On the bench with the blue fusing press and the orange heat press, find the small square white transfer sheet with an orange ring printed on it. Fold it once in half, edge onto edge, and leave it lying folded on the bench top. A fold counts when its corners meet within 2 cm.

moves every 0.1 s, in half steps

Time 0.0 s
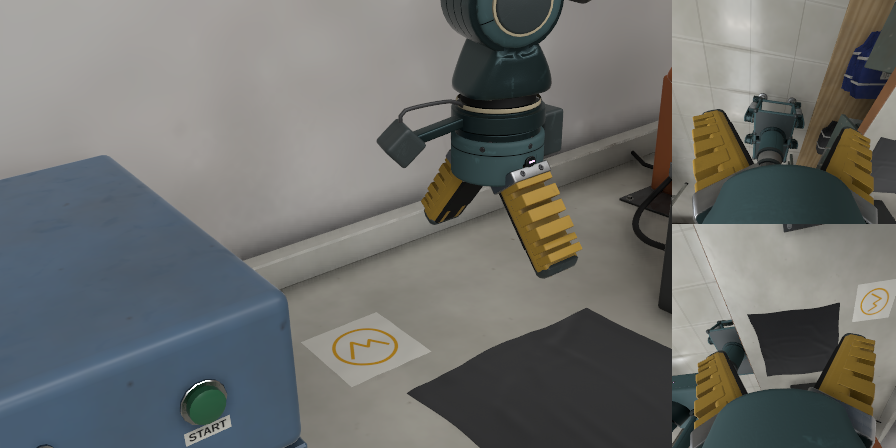C525 R528572391500600500444500583087e607498408 L573595283500600500444500583087e648507281

hold
R494508513500508500500
R482520535500522500500
R469538562500540500500
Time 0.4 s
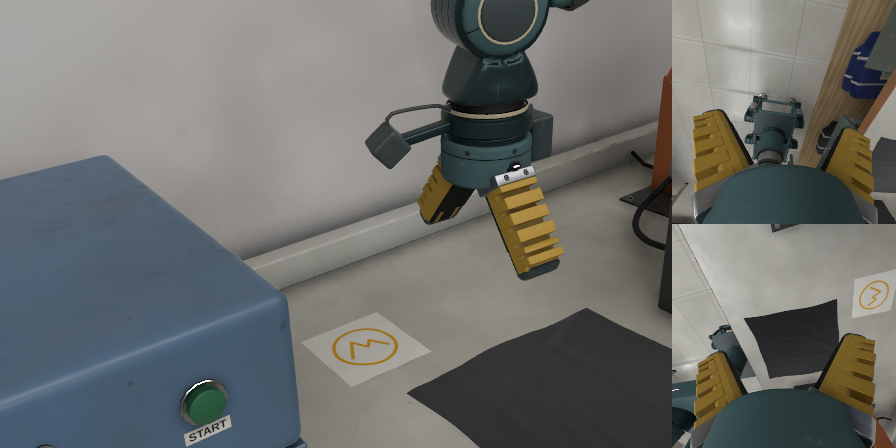C525 R526574395500600500451500587087e605499408 L573595283500600500444500583087e648507281

R459554584500554500500
R453564595500562500500
R452570599500566500500
R455572596500566500500
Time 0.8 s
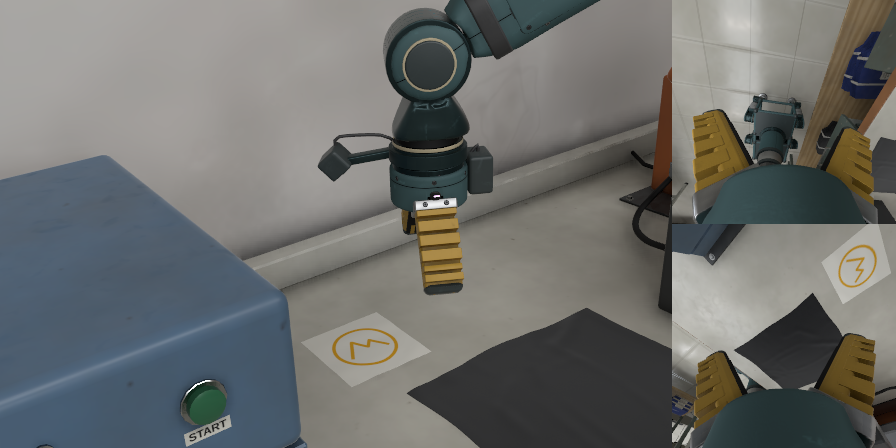C525 R515589416501600500499500600087e595507411 L573595283500600500444500583087e648506281

R455576598502568501500
R454574593501566502500
R455576589499564502500
R457578590499564502500
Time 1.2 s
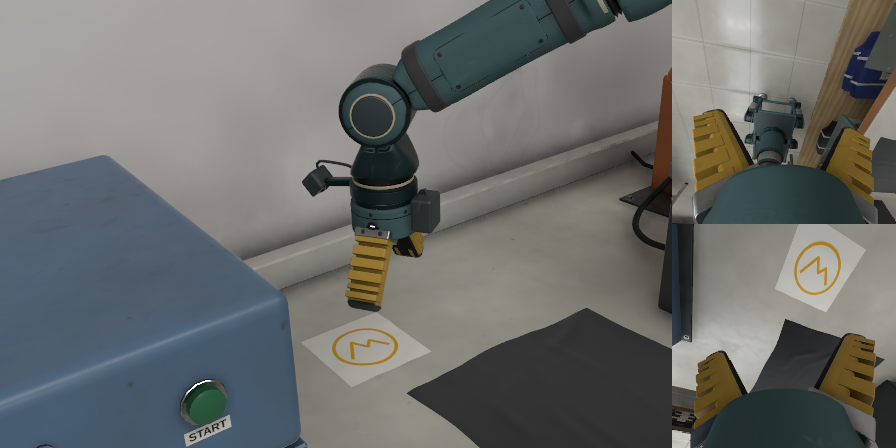C525 R506605437500600499547500588087e582521415 L573595283500600500444500583087e648506281

R456582592502566501500
R460576578502560501500
R467570568500554500500
R477552548499538502500
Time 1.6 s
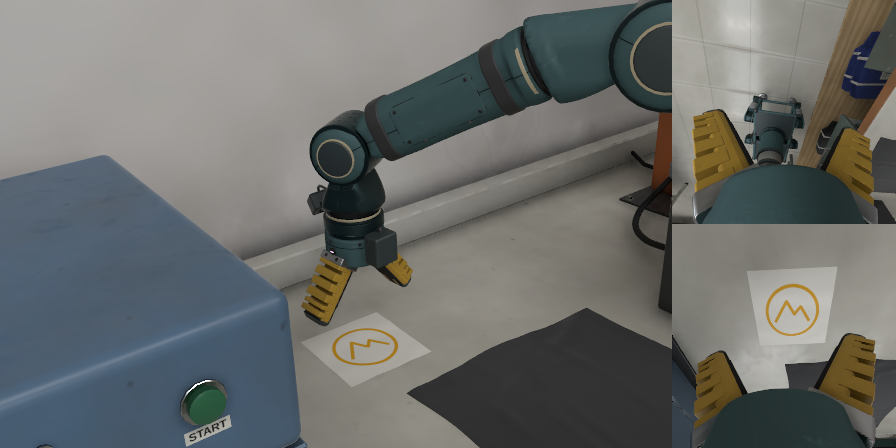C525 R498621453501600500579499561087e571541420 L573595283500600500444500583087e648506281

R486534527501524502500
R493516511501512502500
hold
hold
R500502500500500500463
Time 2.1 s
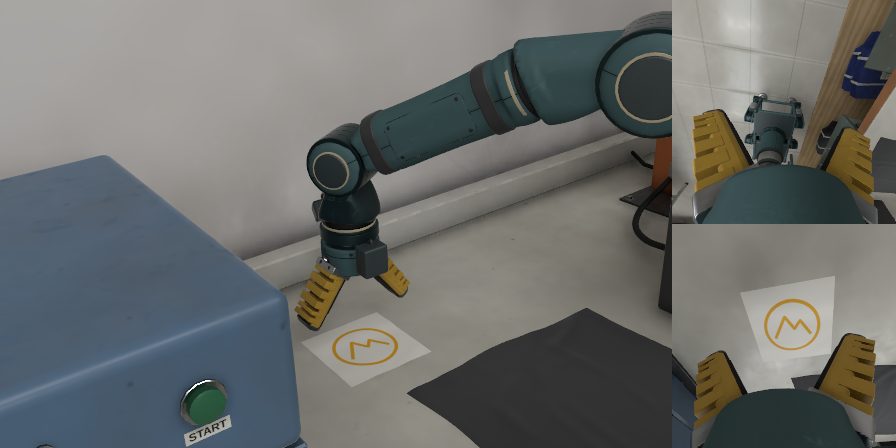C525 R497624456500600500584500555087e569547422 L573595283500600500444500583087e648507281

R498514501500502500500
R497528503500506500500
R499540504
R499542502
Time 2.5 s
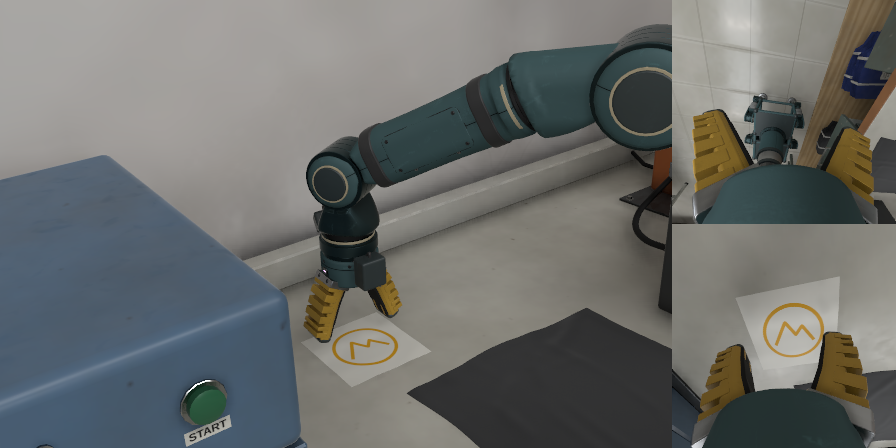C525 R496628456500600500585500552069e568551422 L573595283500600500444500583087e648507281

R500538500
R501530498
R500522500
R500518500
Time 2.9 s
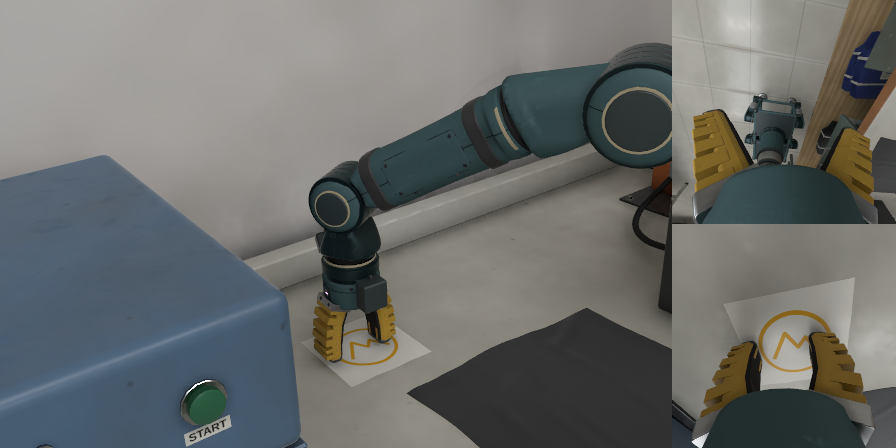C525 R496636456500600500585500552051e567555422 L573595283500600500444500583087e648507281

R500514500
R500516500
R500516500500500500497
hold
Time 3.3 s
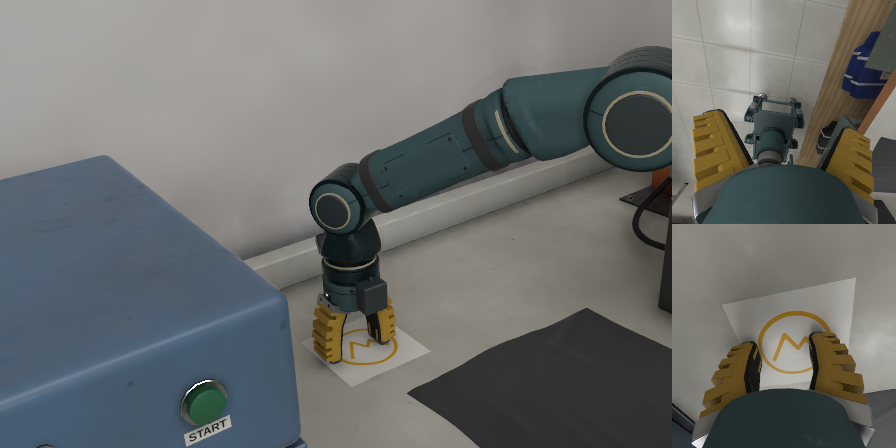C525 R496637456500600501585500552052e567555422 L573595283500600500444500583087e648506281

hold
hold
hold
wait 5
R500512500
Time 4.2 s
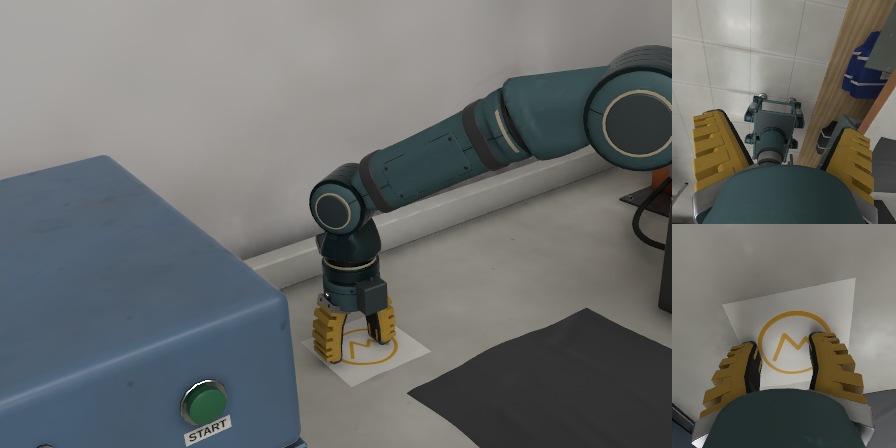C525 R496637456499600501585500552051e567555422 L573595283500600500444500583087e648507281

R500508500498500499490
R500508500498500499490
R500508500500500500490
R501508498500500500490
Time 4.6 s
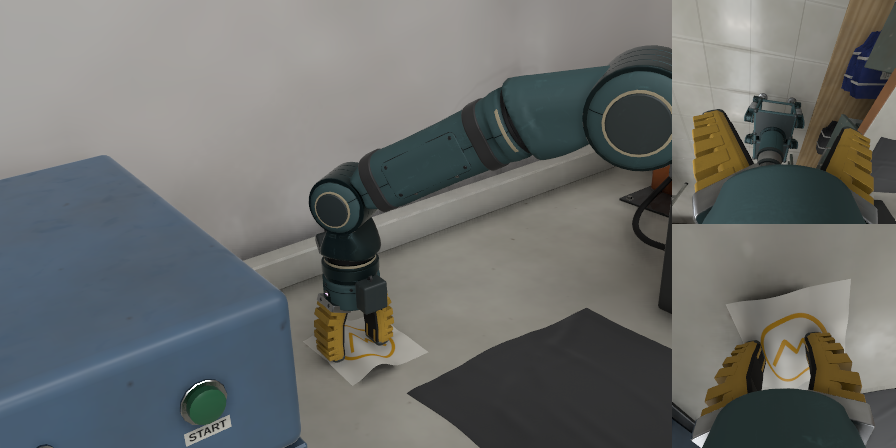C525 R496636456500600500585500552045e567555423 L573595283500600500444500583087e648507281

R501508498500500500490
hold
hold
hold
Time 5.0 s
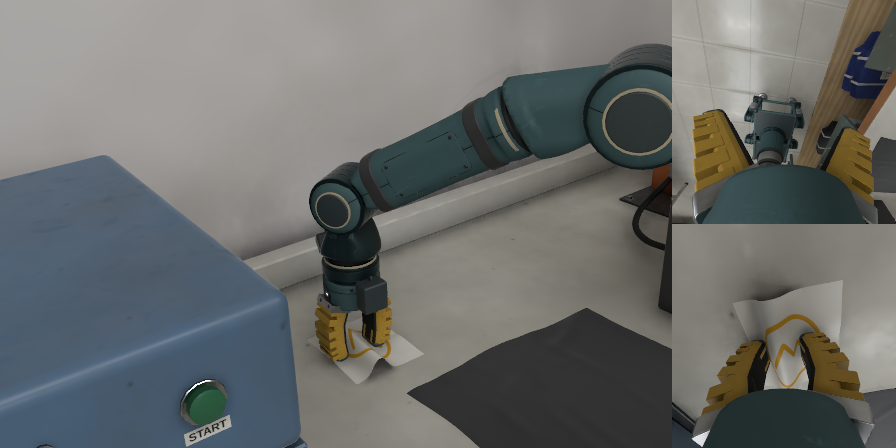C525 R496636456499600500585500552036e567555422 L573595283500600500444500583087e648507281

R500508500498500499497
R500504500
R501500498500500500537
R501498498
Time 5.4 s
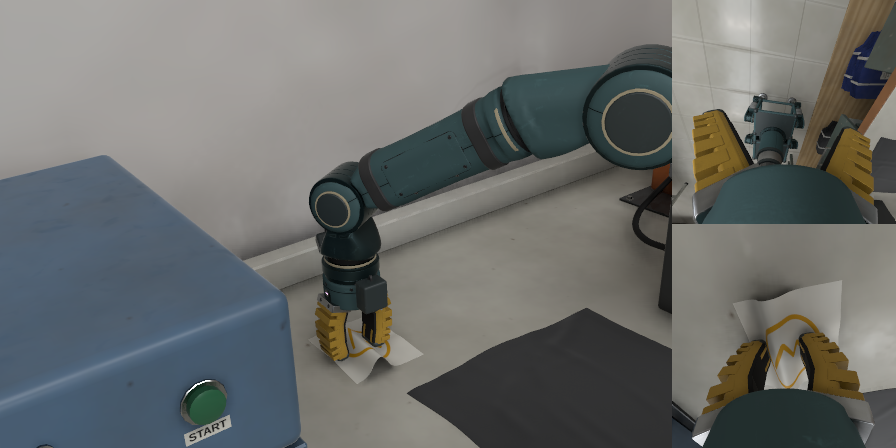C525 R496636456500600500585500552034e567555423 L573595283500600500444500583087e648507281

hold
hold
hold
hold
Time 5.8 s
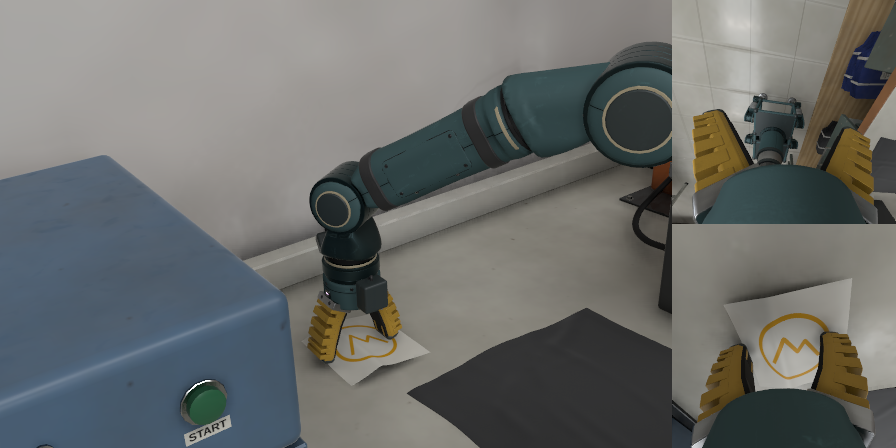C525 R496636456500600500585500552072e567554422 L573595283500600500444500583087e648507281

R500498500
R502490501
R503482503
R507478504
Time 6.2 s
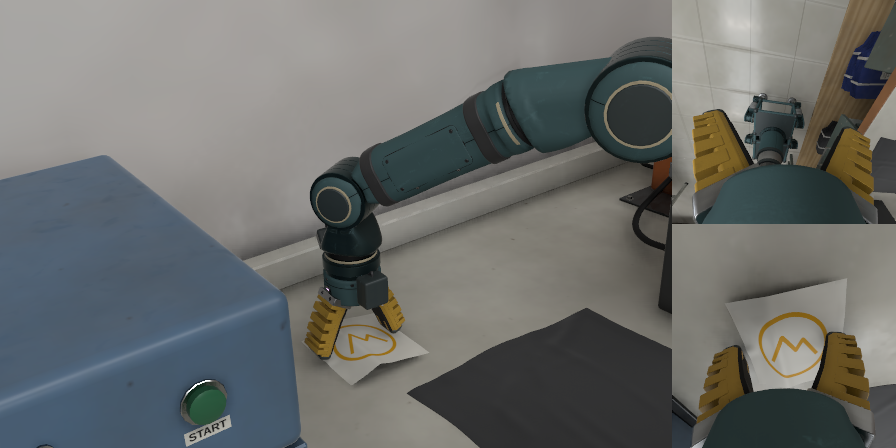C525 R497634456499600500585500552073e567553422 L573595283500600500444500583087e648507281

R512478508
R514484508
R514490510
R509496506
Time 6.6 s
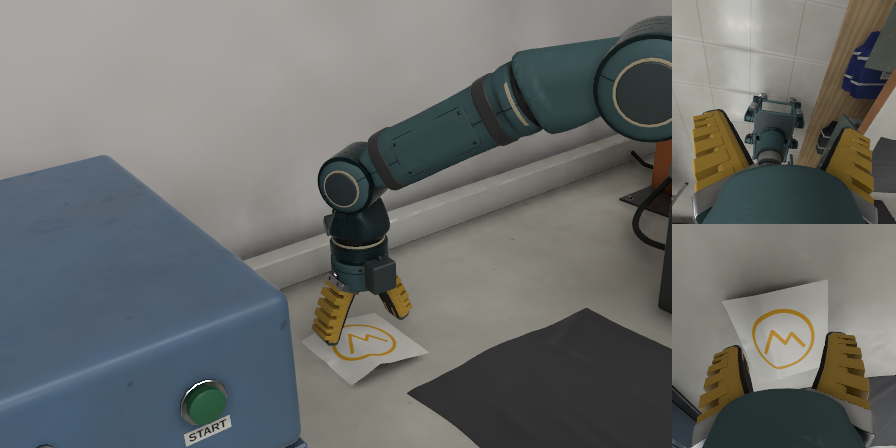C525 R499631458499600500585500552073e569548423 L573595283500600500444500583087e648507281

hold
hold
hold
R502514501
R504528501
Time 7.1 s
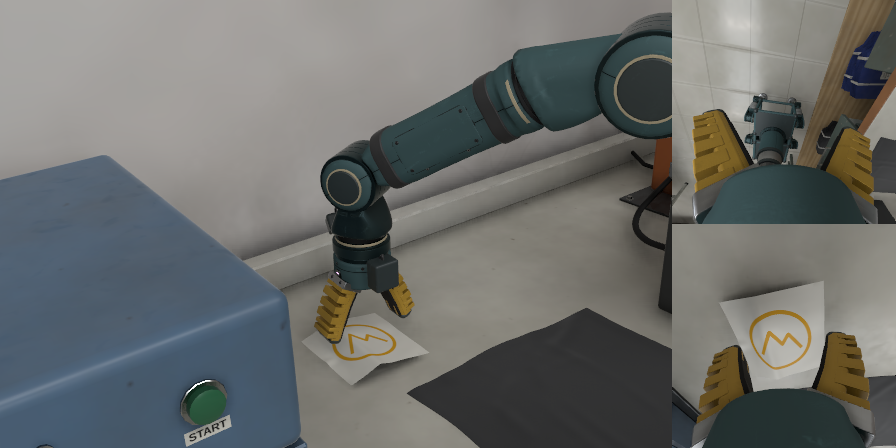C525 R500631458499600500585500552073e569548423 L573595283500600500444500583087e648507281

R502530501
R500524500
R500518500500498500500
R500514500
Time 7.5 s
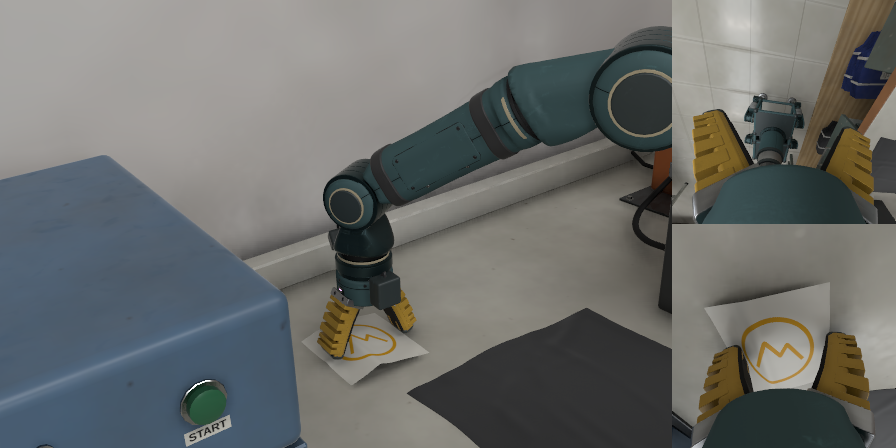C525 R500637458500600500585500553073e568551424 L573595283500600500444500583087e648507281

R500512500
R500510500500500500488
R500506500
R500504500500500500490
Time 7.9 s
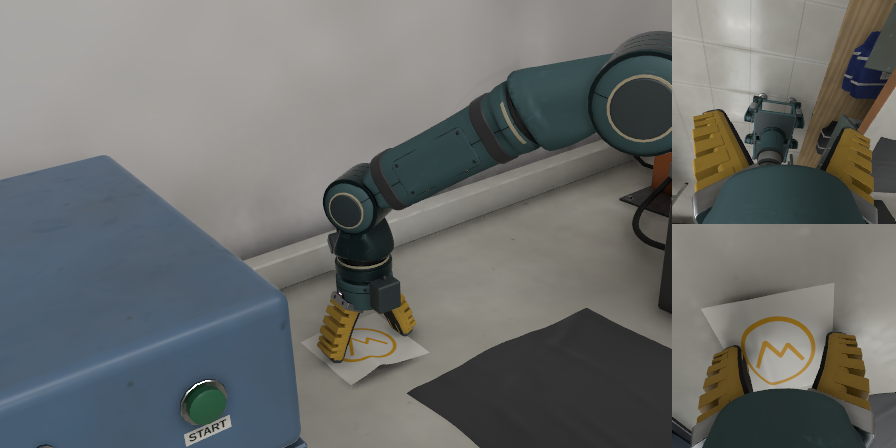C525 R500638458500600500585500553073e568552424 L573595283500600500444500583087e648507281

hold
R502504501498500499490
R500506500498500499490
R500506500500500500490
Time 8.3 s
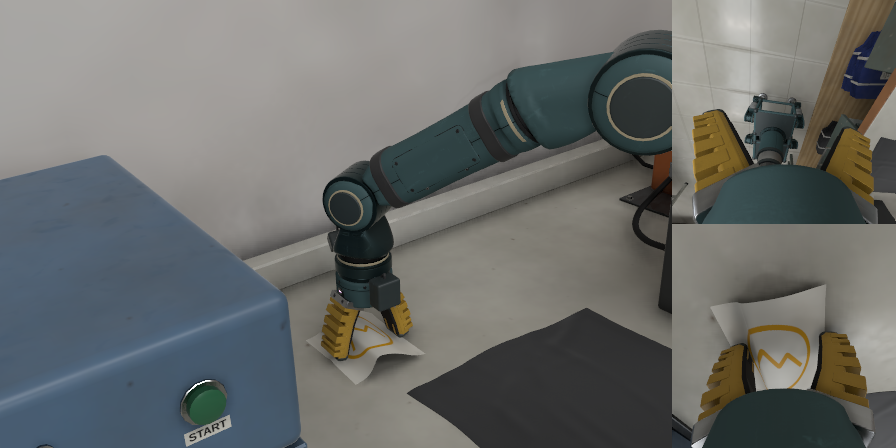C525 R500637458500600500585500553065e568552424 L573595283500600500444500583087e648507281

R501506498500500500490
R501508498498500499490
R500510500498500499490
R501508498500500500490
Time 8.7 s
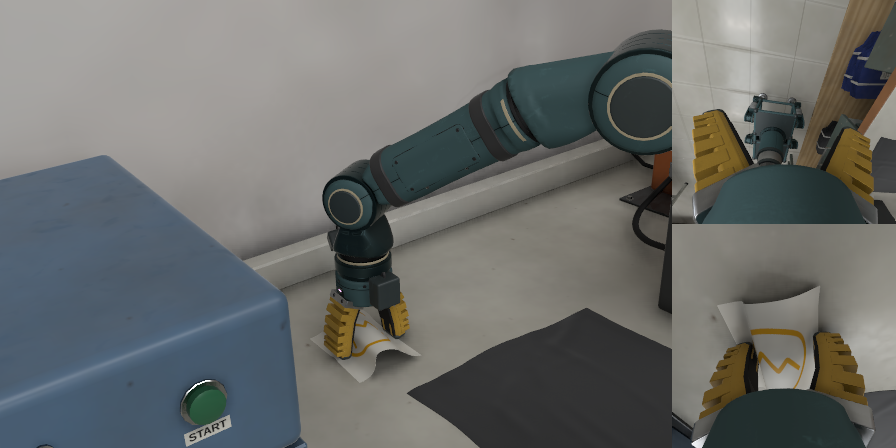C525 R500637458500600500585500553058e568552424 L573595283500600500444500583087e648507281

R501508498500500500490
hold
R502510501501500498490
R502510501501500498490
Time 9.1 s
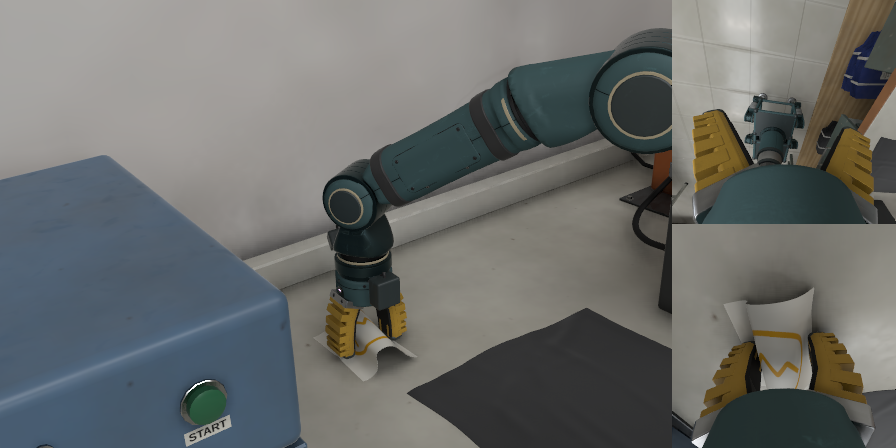C525 R500636458500600500585500553050e568552424 L573595283500600500444500583087e648507281

R502510501500500500490
hold
hold
R502512501499500498495
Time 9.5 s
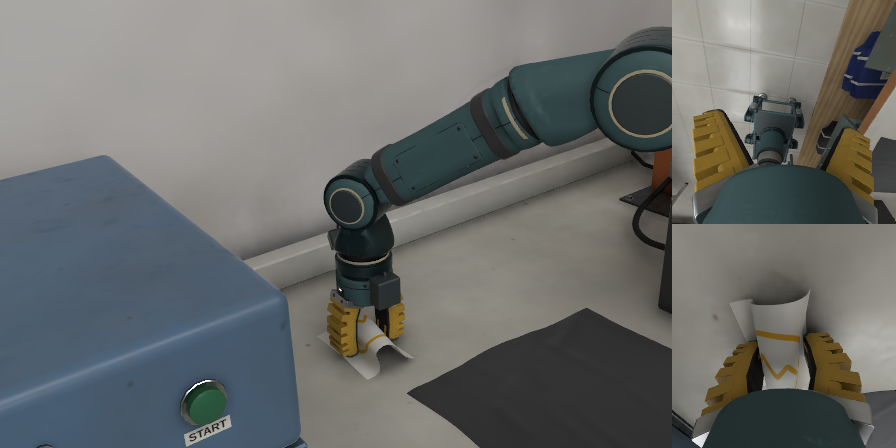C525 R500636458499600500585501553042e568551424 L573595283500600500444500583087e648507281

hold
hold
hold
hold
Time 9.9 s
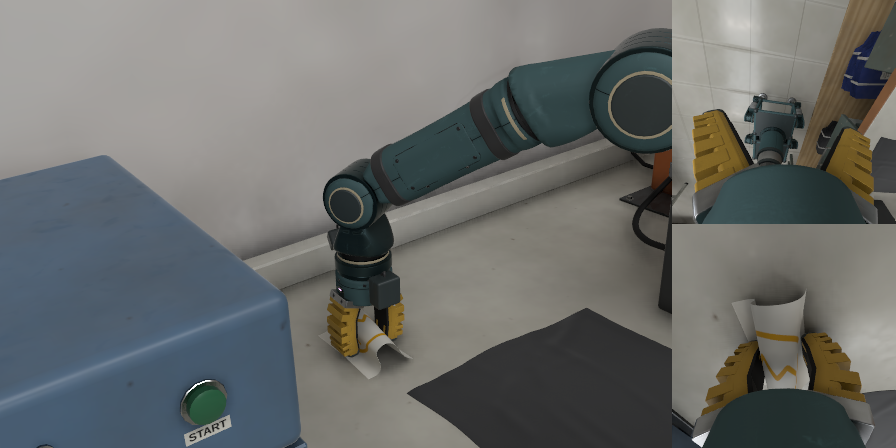C525 R500636458499600500585501553039e568552424 L573595283500600500444500583087e648507281

R502508501501500498490
R502504501
R502500501501500498490
R502496501501500498490
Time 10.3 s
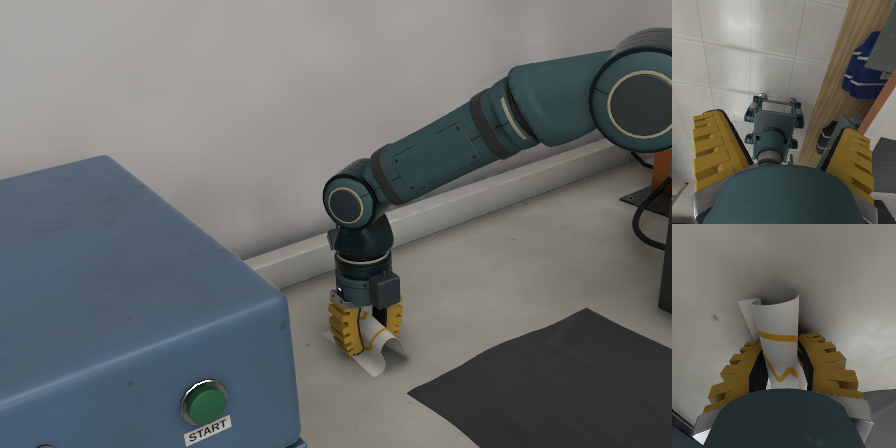C525 R500636458499600500585501553027e568551424 L573595283500600500444500583087e648507281

R500494500501500498492
R500492500
R500492500500500500491
R500492500
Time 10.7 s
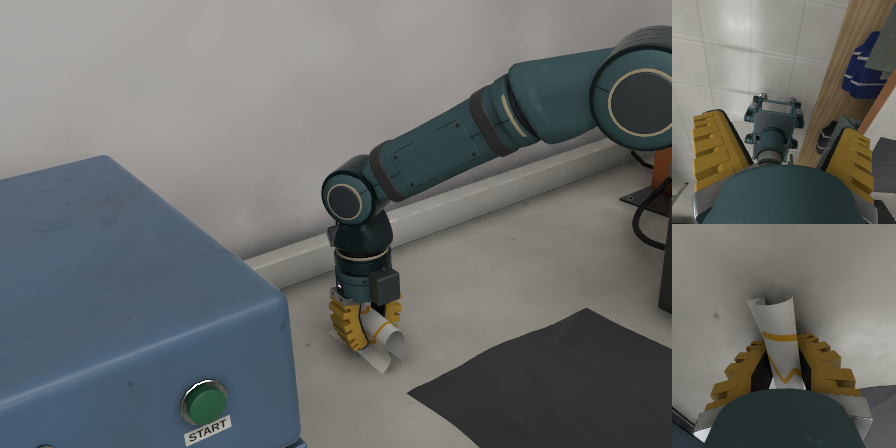C525 R500635458500600500585500553013e569551424 L573595283500600500444500583087e648507281

hold
R501496498
R500496500
R500496500
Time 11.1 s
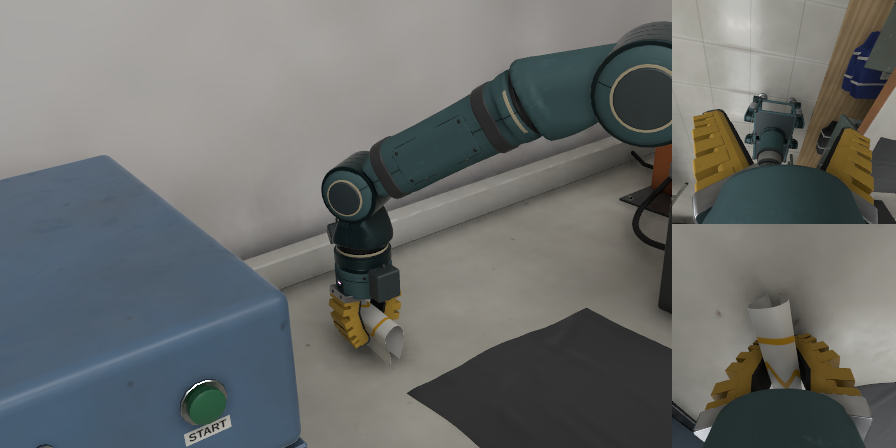C525 R500634458500600500585500553008e569550424 L573595283500600500444500583087e648507281

R500498500
hold
R500500500500500500540
R500502500500500500540
R500502500500500500540
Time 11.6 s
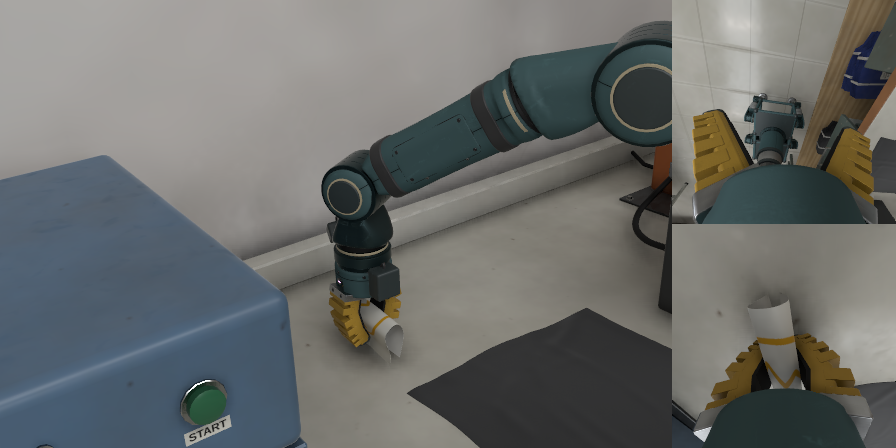C525 R500634458500600500585500553010e569550424 L573595283500600500444500583087e648507281

R500500500500500500540
R500500500500500500537
hold
hold
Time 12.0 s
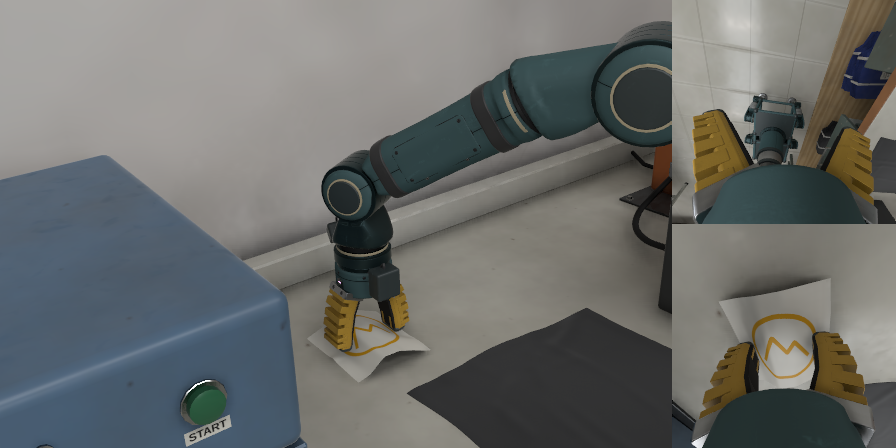C525 R500634458500600500585500553056e569550424 L573595283500600500444500583087e648507281

hold
R500492500
R500480500
R498472499500500500490
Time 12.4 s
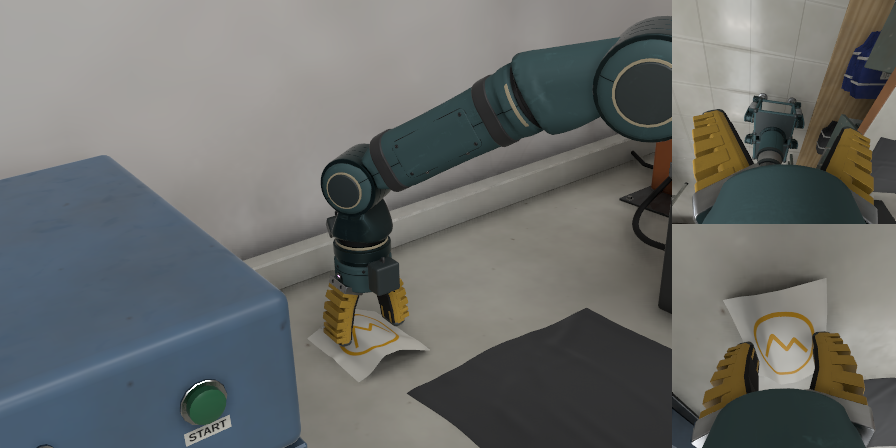C525 R500631458500600500585500553057e569549424 L573595283500600500444500583087e648507281

R497470497
R495474496500500500480
R496482499
R496490499
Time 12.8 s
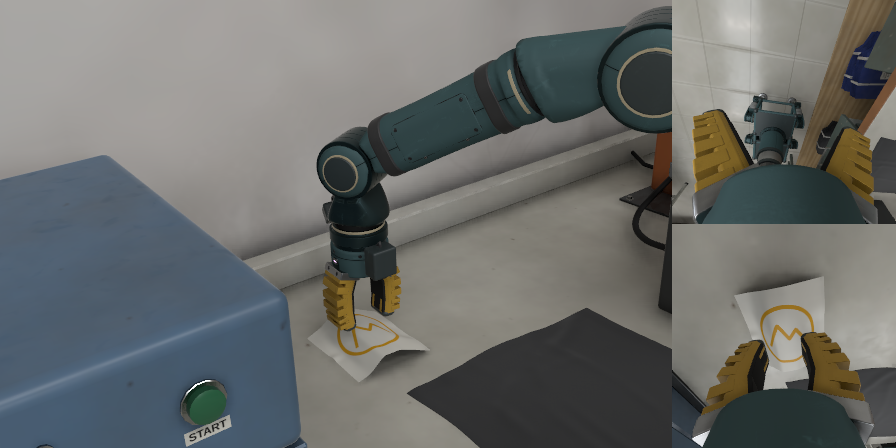C525 R499626458500600500585500553038e570546423 L573595283500600500444500583087e648507281

R498496499
hold
hold
R503516503500500500512
R507534504500498500500
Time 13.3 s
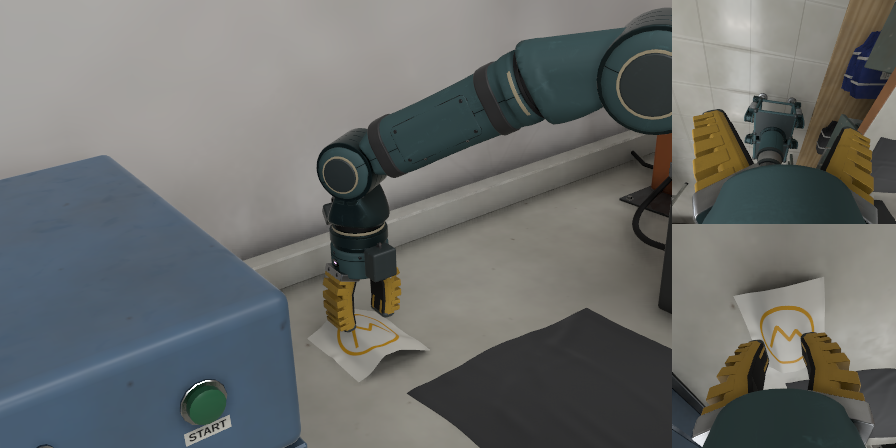C525 R500628458500600500585500553038e570547423 L573595283500600500444500583087e648507281

R505540504
R502534501
R500526500
R500522500
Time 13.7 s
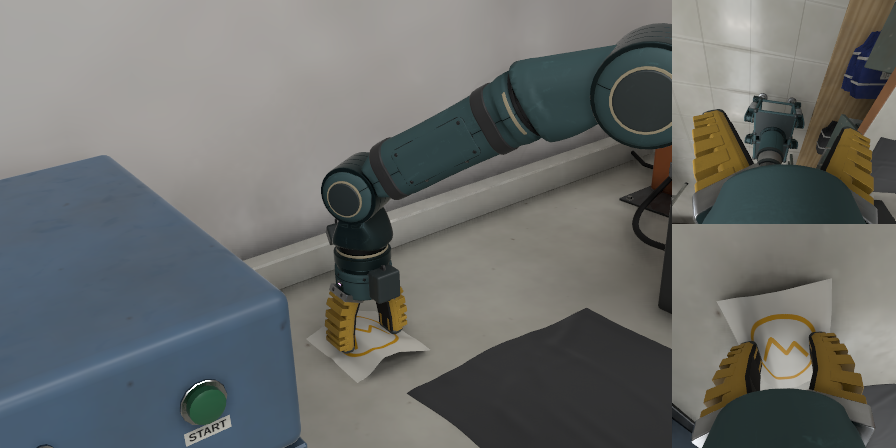C525 R500635458500600500585500553052e569550424 L573595283500600500444500583087e648507281

R500518500
R500514500
R500510500
R500508500
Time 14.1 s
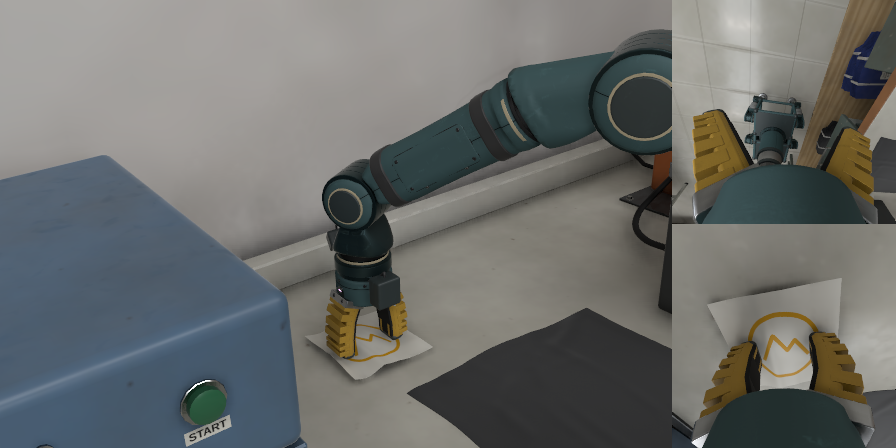C525 R500636458500600500584500553052e568552424 L573595283500600500444500583087e648506281

hold
R500508500500500500490
R500508500500500500490
R500508500500500500490
R500508500500500500490
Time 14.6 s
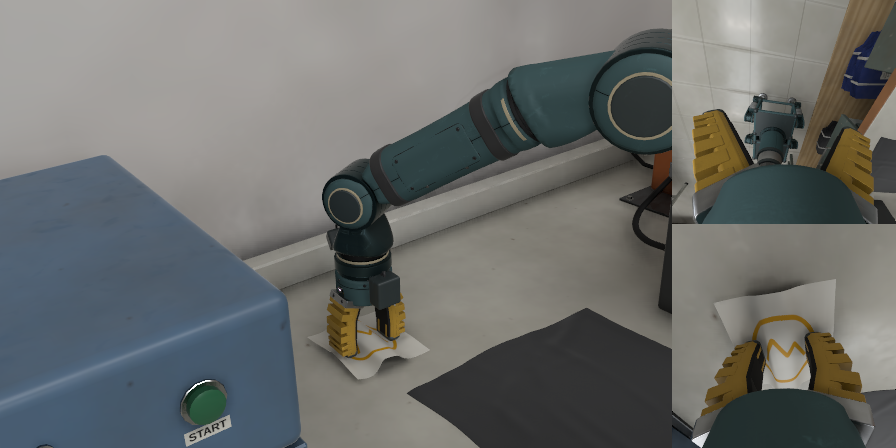C525 R500636458500600500585500553045e568552424 L573595283500600500444500583087e648507281

R501508498500500500490
R501510498500500500490
R500510500
R500510500498500499490
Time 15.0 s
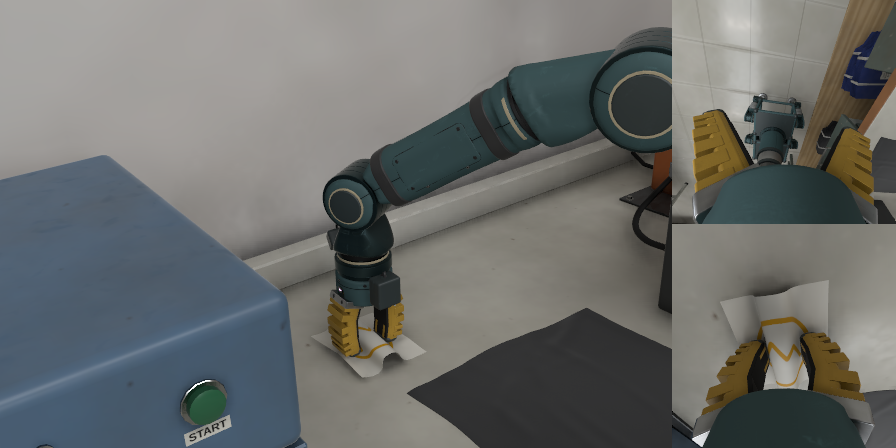C525 R500636458499600501585500553037e568551424 L573595283500600500444500583087e648507281

R500508500498500499493
R501504498
R501500498501500498493
R500496500
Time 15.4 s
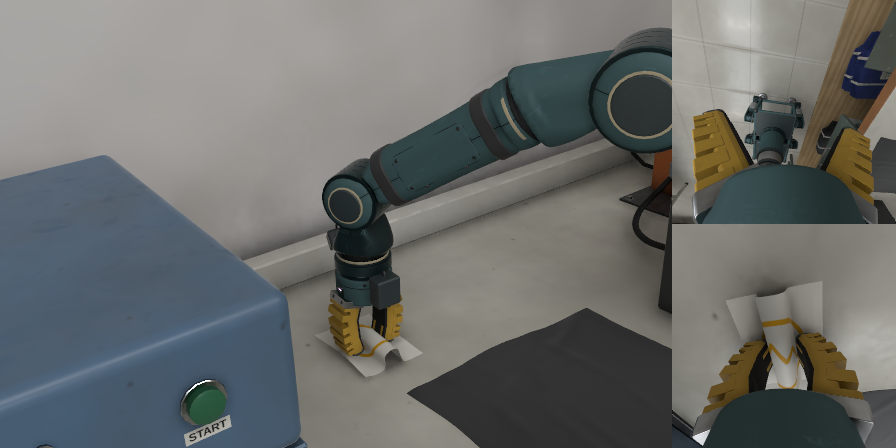C525 R500636458500600500585500553029e568551424 L573595283500600500444500583087e648507281

R500492500500500500490
R500490500499500502490
R500490500500500500490
R500490500500500500490
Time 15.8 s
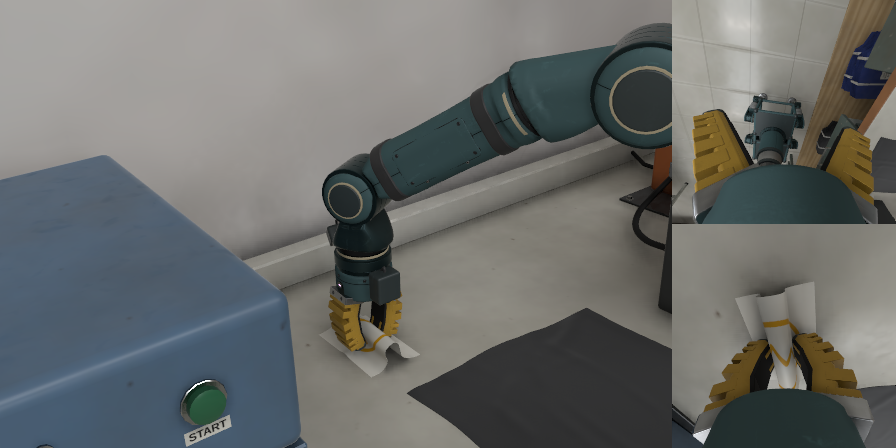C525 R500634458500600500585500553021e569550424 L573595283500600500444500583087e648507281

R500490500500500500490
R500490500500500500490
R500492500500500500490
R500496500500500500490
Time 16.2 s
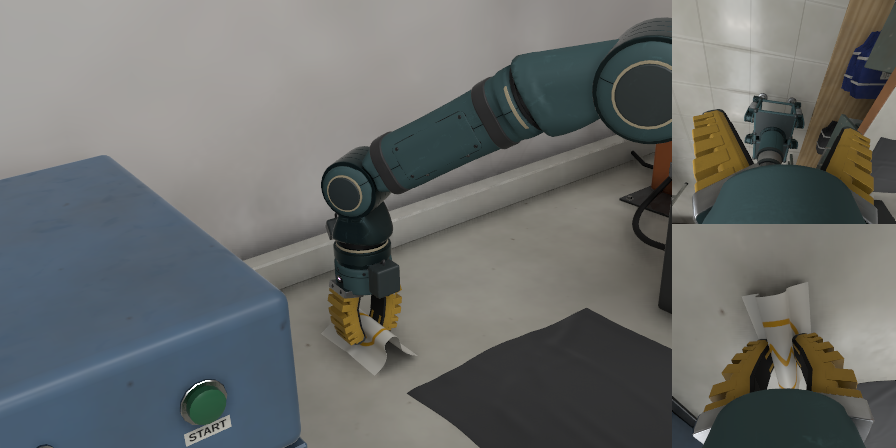C525 R500632458500600500585500553021e569549423 L573595283500600500444500583087e648507281

R500500500500500500492
R500500500500500500492
hold
hold
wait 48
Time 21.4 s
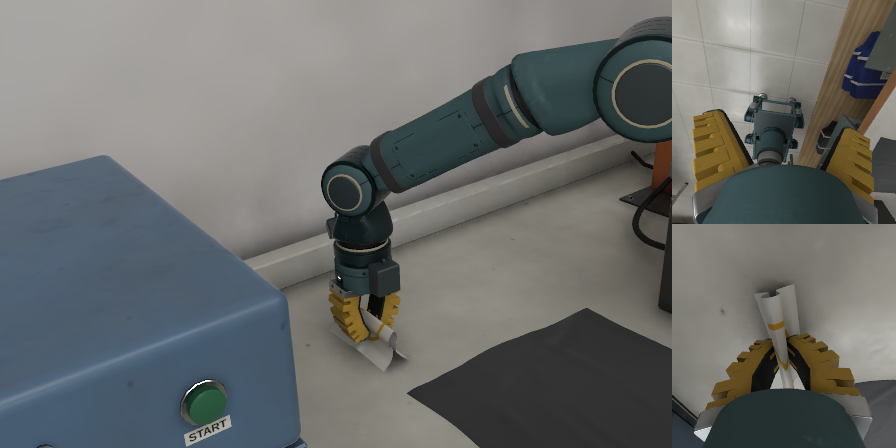C525 R500632458500600500585500553007e569549423 L573595283500600500444500583087e648507281

R500496500
R500492500500500500540
R500494500500500500540
R500498500500500500540
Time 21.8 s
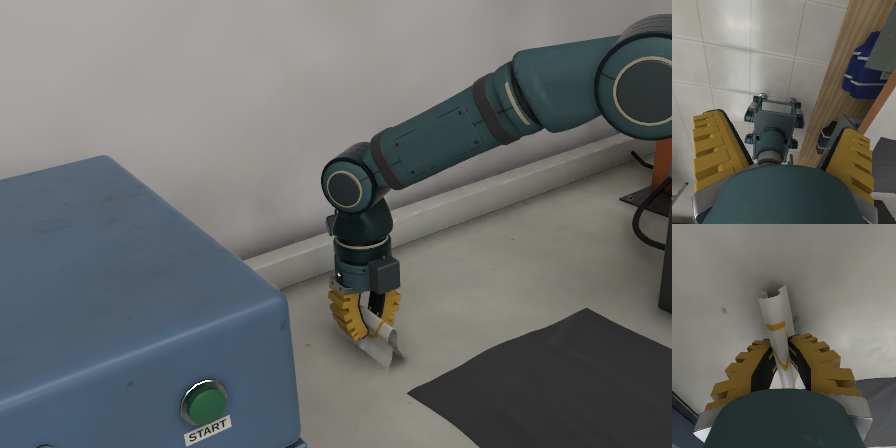C525 R500631458500600500585500553010e569548423 L573595283500600500444500583087e648507281

R500500500500500500538
hold
hold
R500498500500500500496
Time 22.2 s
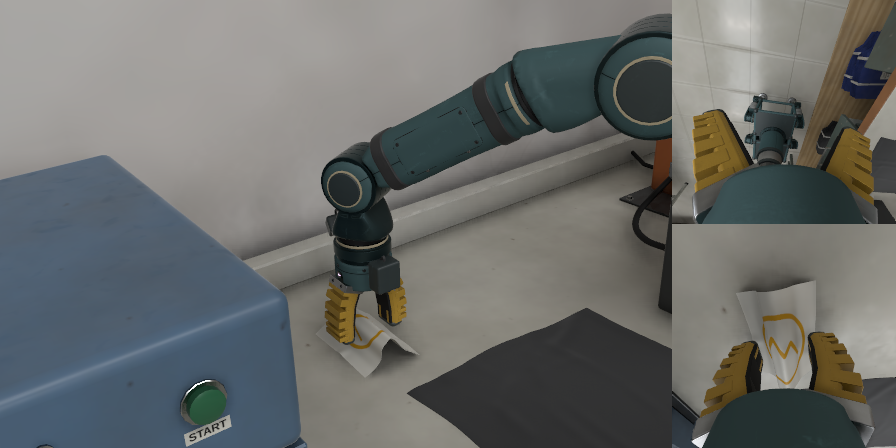C525 R500631458500600500585500553050e569548423 L573595283500600500444500583087e648507281

R500490500
R500482500500500500488
R500478500
R500482500
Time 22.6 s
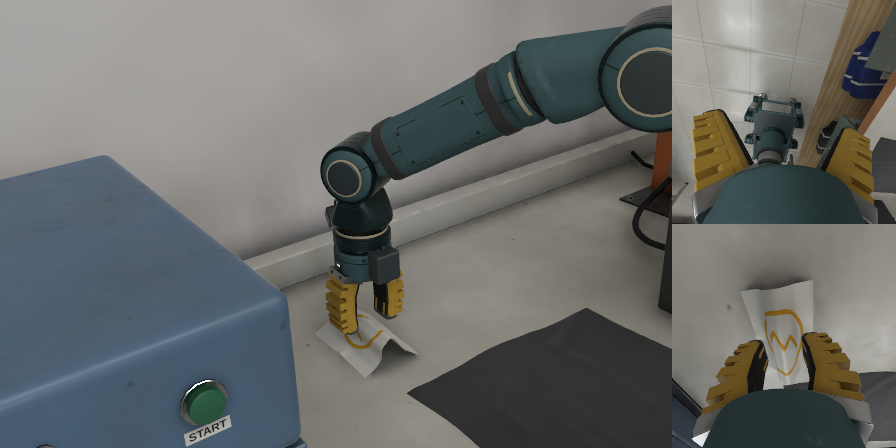C525 R500627458500600500585500553040e570546423 L573595283500600500444500583087e648507281

R500492500
R500498500
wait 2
R500510500500502500489
R500518500500504500500
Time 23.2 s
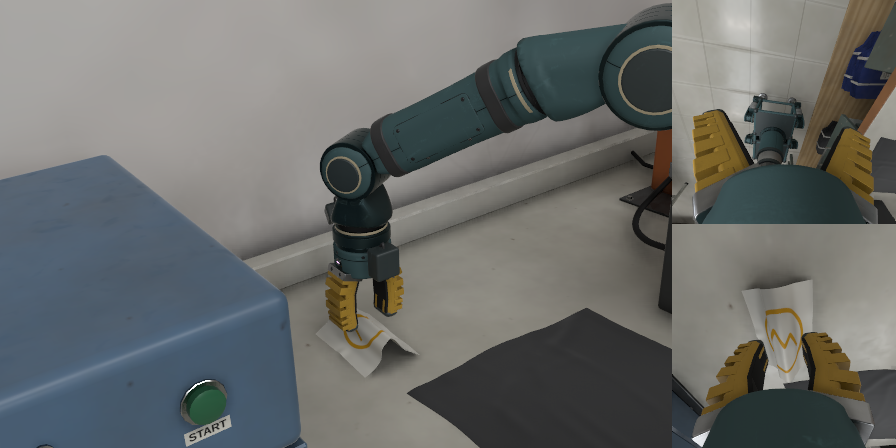C525 R500627458500600500585500553040e570546423 L573595283500600500444500583087e648507281

R500520500
R500516500500502500500
R500510500
R498504499
